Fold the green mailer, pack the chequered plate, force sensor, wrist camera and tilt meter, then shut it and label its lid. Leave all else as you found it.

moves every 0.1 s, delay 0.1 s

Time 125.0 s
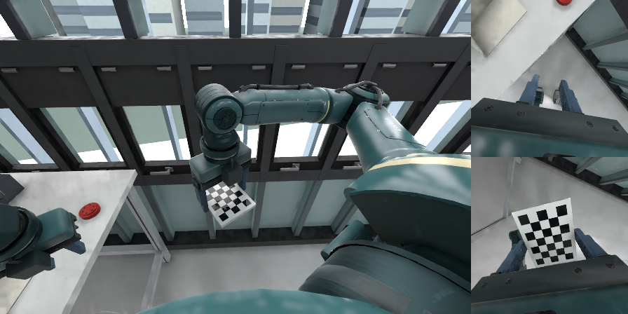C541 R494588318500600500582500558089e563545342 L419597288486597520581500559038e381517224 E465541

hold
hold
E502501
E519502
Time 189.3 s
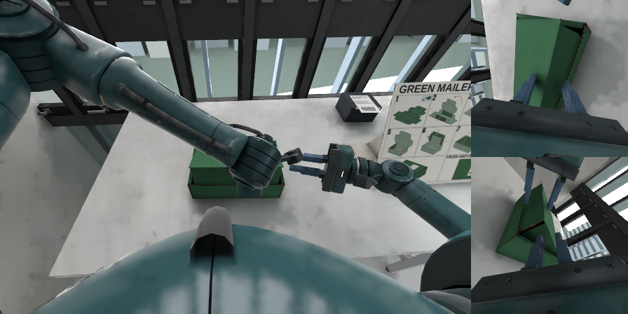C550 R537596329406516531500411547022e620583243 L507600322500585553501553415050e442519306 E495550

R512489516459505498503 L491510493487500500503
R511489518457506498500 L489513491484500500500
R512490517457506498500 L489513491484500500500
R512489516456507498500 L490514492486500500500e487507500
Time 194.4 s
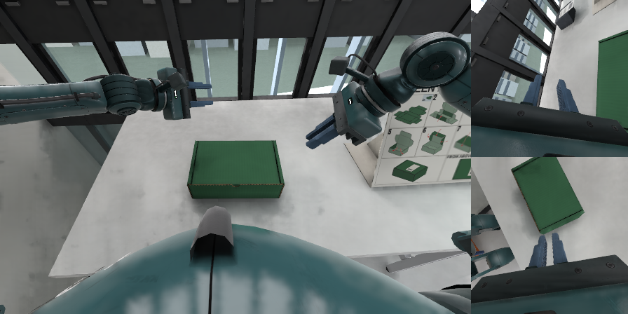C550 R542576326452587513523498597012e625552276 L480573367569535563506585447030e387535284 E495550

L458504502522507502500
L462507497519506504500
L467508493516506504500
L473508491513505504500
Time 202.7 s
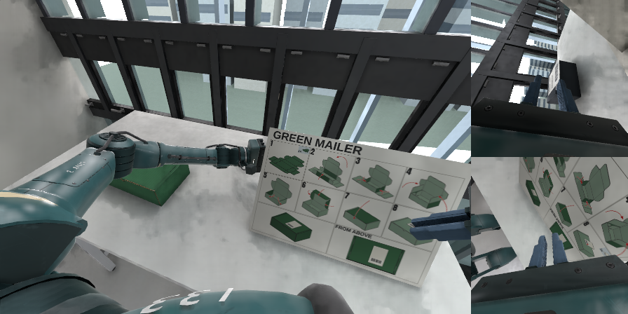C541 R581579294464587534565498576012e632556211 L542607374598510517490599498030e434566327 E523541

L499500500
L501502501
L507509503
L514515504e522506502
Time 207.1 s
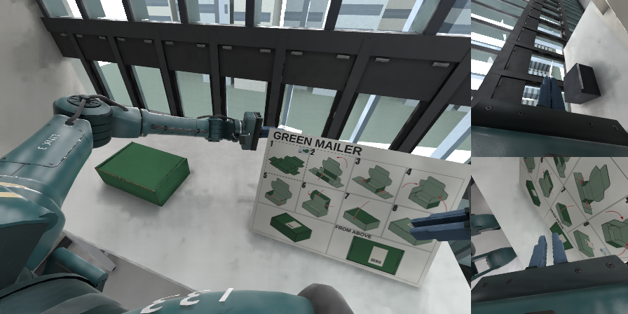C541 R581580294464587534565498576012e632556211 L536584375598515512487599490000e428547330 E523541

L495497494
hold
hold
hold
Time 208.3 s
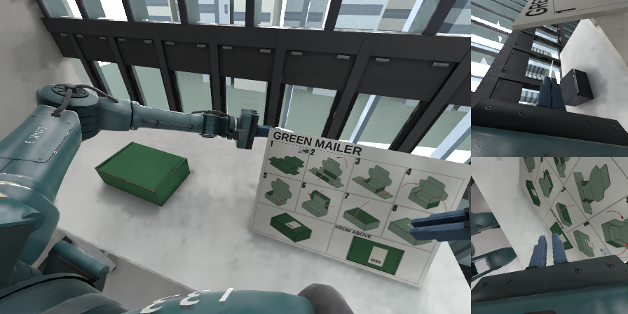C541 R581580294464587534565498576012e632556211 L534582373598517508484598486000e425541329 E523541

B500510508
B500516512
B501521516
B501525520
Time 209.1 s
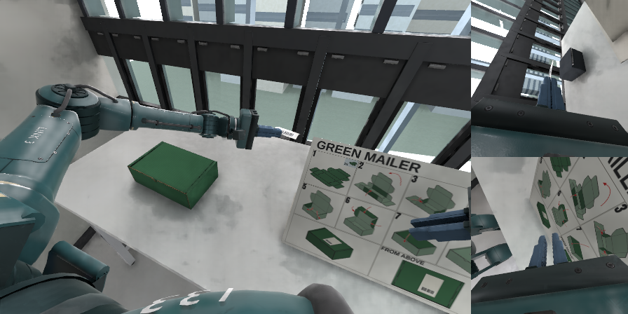C541 R581580294464587534565498576012e633556209 L534582373598517508484598486000e427541329 E523541

B500537530
B500537530
B501536529
B501535528
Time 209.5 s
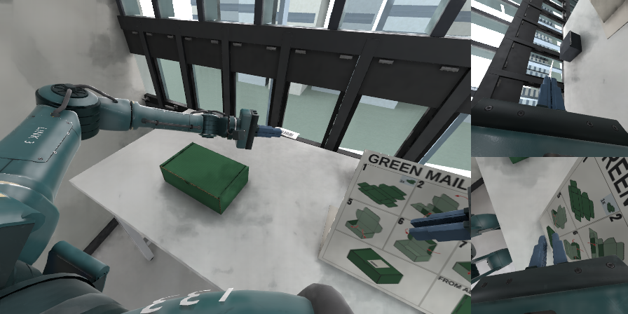C541 R581580294464587534565498576012e633556209 L534582373598517508484598486000e427541329 E523541

B500533526
B500530524
B500526521
B501521517
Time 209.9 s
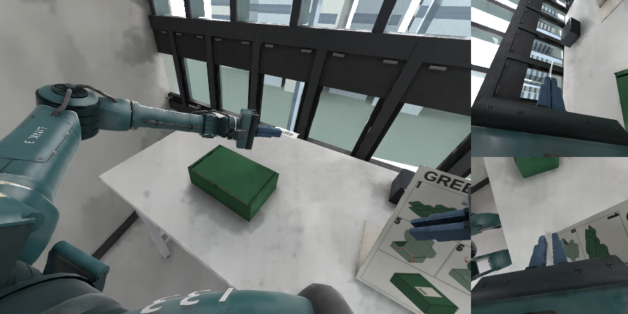C541 R582580294464587534565497576012e633556210 L534582373598517508484598486000e427541329 E523541

B501517514
B500512510
B500508506
hold
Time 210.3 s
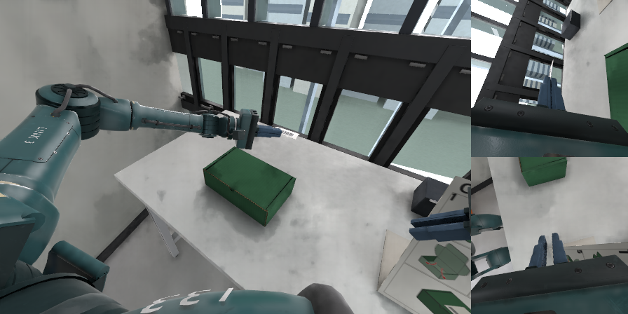C541 R582580294464587534565498576012e632556211 L534582373598517508484598486000e425541329 E523541

hold
hold
hold
hold
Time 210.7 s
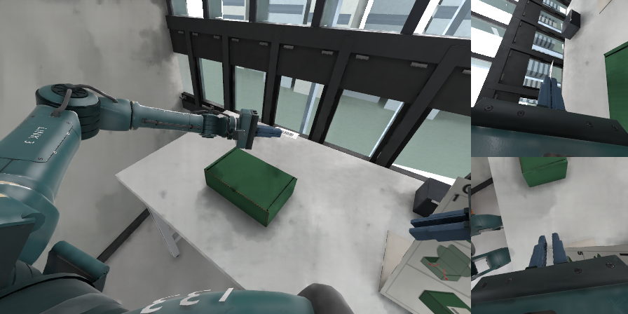C541 R581580294464587534565498576012e632556211 L534582373598517508484598486000e424541329 E523541

hold
E491505
E477511
E469515
E475513
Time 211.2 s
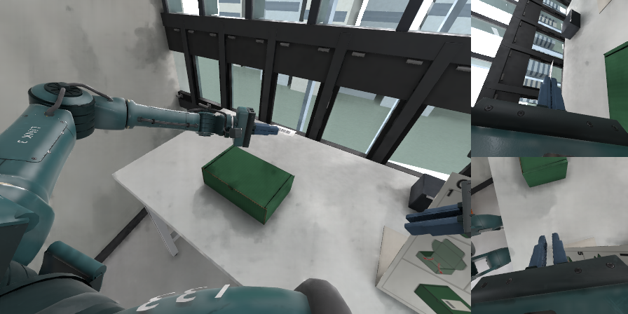C542 R579579297463587533563498578012e632556216 L529582374598517511485598486000e421541327 E521542

hold
hold
hold
hold
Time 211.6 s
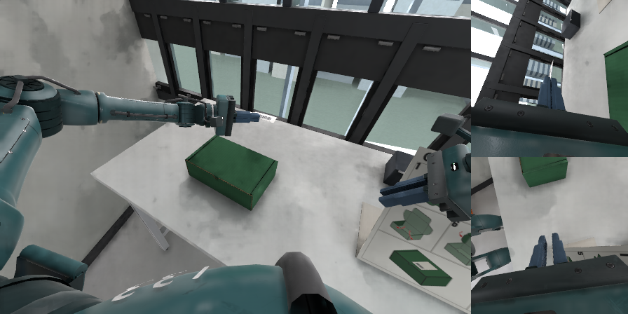C544 R573579304460587530556498583012e633555227 L517581376597517519486598484000e413540320 E516544

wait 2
R487503513 L487500491496503501500
R474506526 L475500483491505502500
R466507534 L468501479489507503500
R465507536 L467501477489508503500
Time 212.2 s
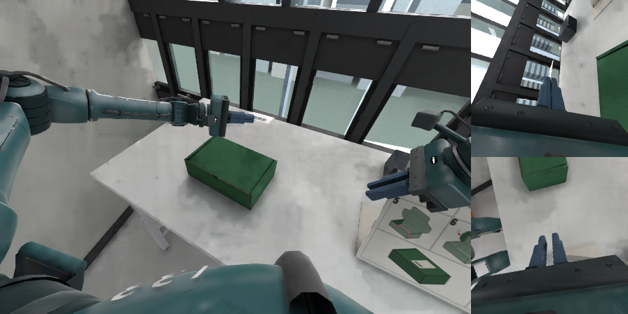C544 R568580309460587529556498583012e630558236 L511581373597519515484596479000e409537318 E516544

R464508537501500500500 L467500476489508503500e478491485
R463508537 L467500476489508503500e477498484
R463508537 L468500478489507503500e478503484
R463508537 L471500480490507503500e481503485
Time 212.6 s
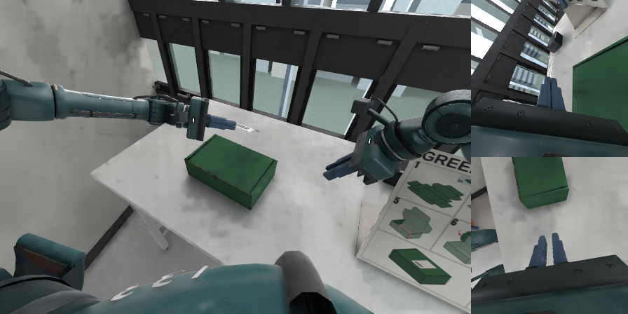C544 R552583325460587529556498583012e620564257 L497581363597525501477591466000e400533312 E516544

R464509537 L482501487494505502500e489503491
R464508538
R464508538
R464508537
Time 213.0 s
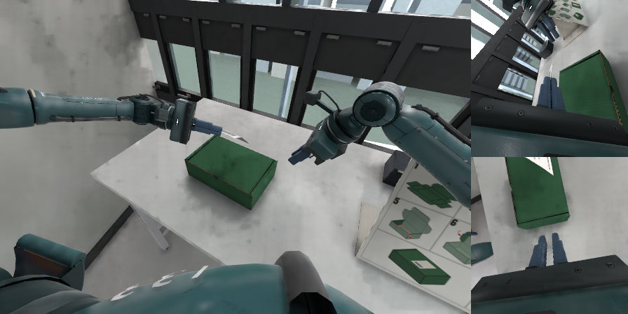C544 R537587341460587529555498583012e606566274 L490581357596527493472587459000e395534308 E516544

R467508534
R472507529
R484504518
R495501506
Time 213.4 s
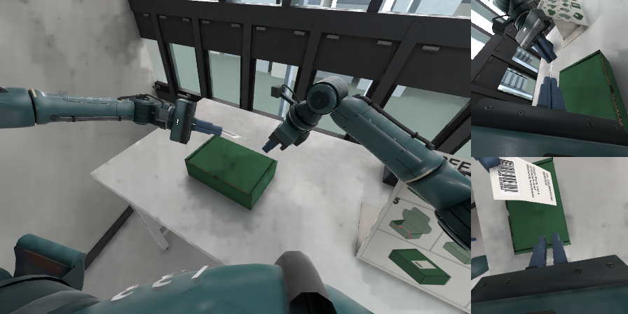C544 R522591355460587529555498583012e591565285 L490581357596527492472587459000e395534308 E516544

hold
L500500500
hold
hold
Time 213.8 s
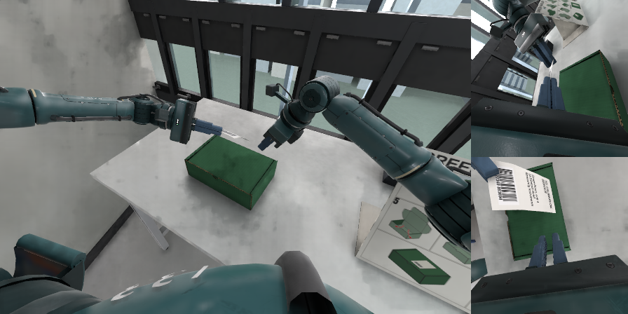C544 R521591357460587530556497583012e589565286 L490581358596527492472587459000e395534308 E516544

L499500500
R501500500
hold
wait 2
R493507506 L500512499
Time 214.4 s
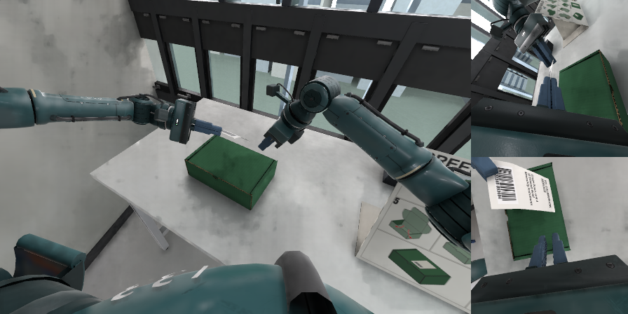C544 R521591357460587530556497583012e589565286 L489581358596527492472587459000e395534308 E516544

R485513511 L500523497
R481517513 L499527497
R483515513 L499524497
R490509508 L500521497
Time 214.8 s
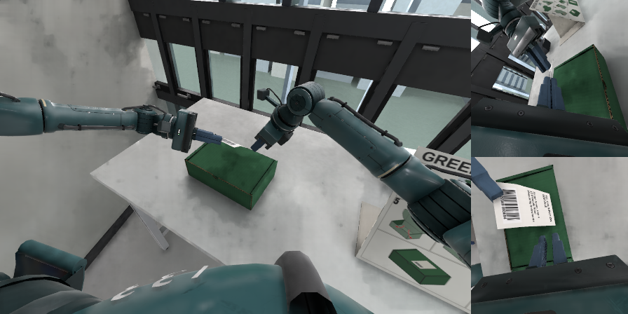C544 R515596361460587529556498583012e584566287 L489590356596527492472587459000e396538309 E516544

R496503503 L499518497
L498515497
L498513497
L498508498
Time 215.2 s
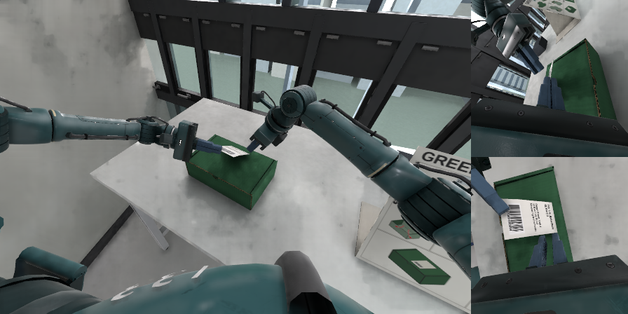C544 R513598363460587530556497583012e580566289 L489598355596527492472587459000e397542309 E516544

hold
hold
hold
R491503506
R482507512
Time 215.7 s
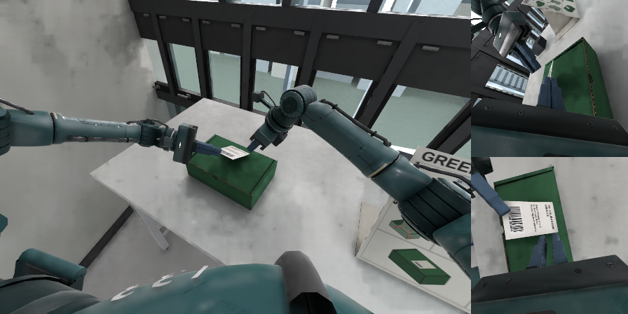C544 R513598363460587530556497583012e580566289 L488599355596527492472587459000e397543309 E516544

R477509514
R480509513
R487511509
R493512505
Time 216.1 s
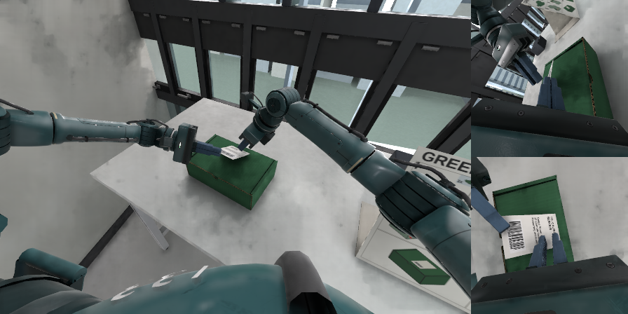C544 R505601368460587529556497583012e571565292 L488599355596527492472587459000e397543309 E516544

R497513502
R499513501
R500513500
R500511500
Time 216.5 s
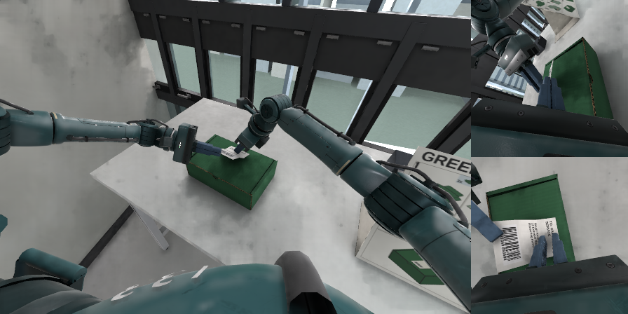C544 R504607369460587530556497583012e567567291 L488599355596527492472587459000e397543309 E516544

R501508500
hold
hold
hold
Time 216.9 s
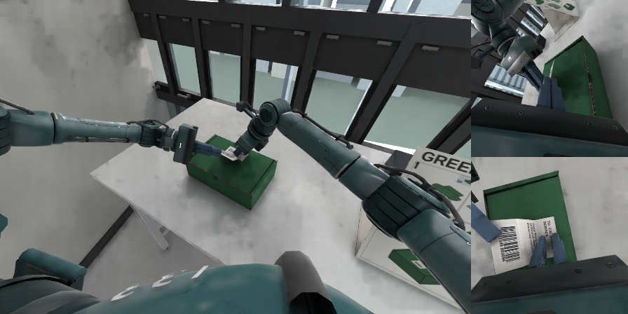C544 R503609369459586530556497583013e567568291 L488600355596528493472587459000e397543309 E516544

L500498499500500499514
L500498499500500499511
hold
R501504500
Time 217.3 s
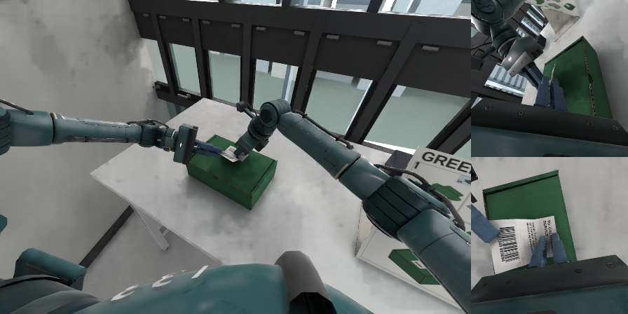C544 R503609369460586530556497583012e567568291 L488599355596528493472587459010e397543309 E516544

L500500501499501499511
hold
L500500501500500500500
L500500500
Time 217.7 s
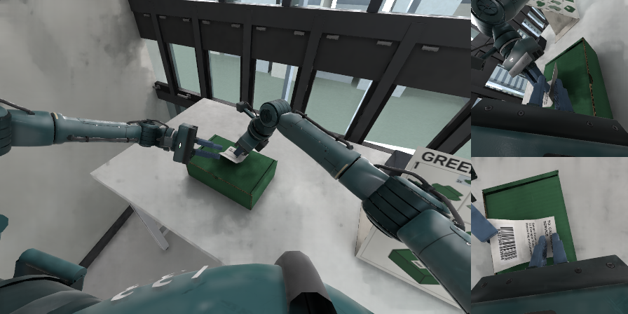C544 R503609369460586530556497583012e567568291 L488599355596527492473587459022e397543310 E516544

L493498501
L481495503
L472491506500500500504
L470488509e491490493
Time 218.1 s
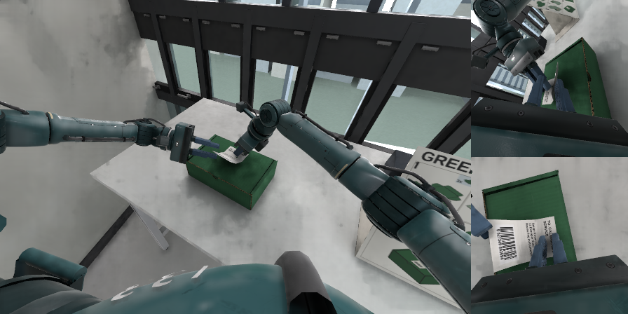C544 R503609369460586530556497583012e567568291 L485598355596527493472587459022e395542308 E516544

R500500499 L472485512500500500506e494491495
R499492496e505495501 L473484514e494497494
R495489491500500500500 L474484514500500500508e496501494
R490493486 L475485514
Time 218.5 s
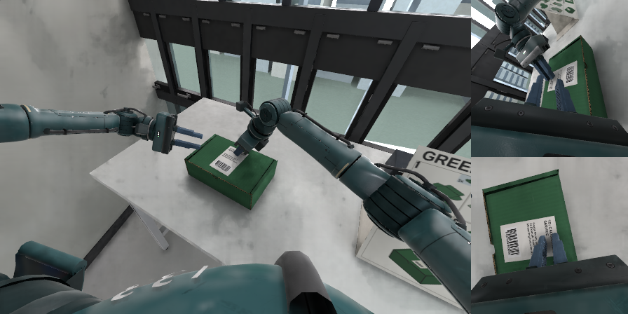C544 R503608368460587530556497583012e568567291 L472591360596527493473587459028e392539304 E516544

R489502484 L480489511
R490505485 L491494505
R493508489 L498499501
R497511495
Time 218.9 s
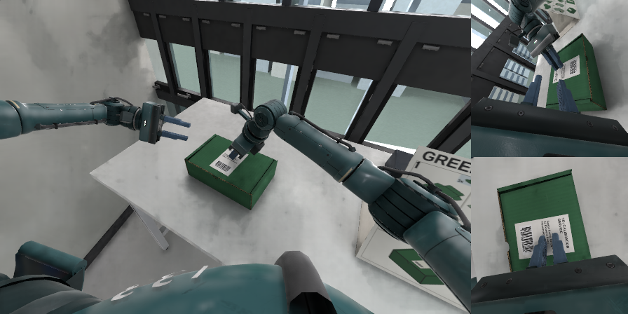C544 R499607362460587530556497583012e570569290 L464587364596527493472587459030e391539304 E516544

R500510499
hold
R500501499
R498494496
